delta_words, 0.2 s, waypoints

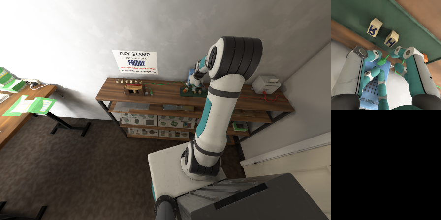R 233 629 692, 5 91 40, -91 -13 39, 42, tips 0 -29 147, 28 -9 147, 17 23 147, -26 15 143, -27 2 143. Base. Camera 683, 0 82 57, 100 0 0

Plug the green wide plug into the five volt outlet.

R left 12 up 19 near 8 tipnear 1 open 14t500491500i508498500m505507500r502513503l492488503 B500500500
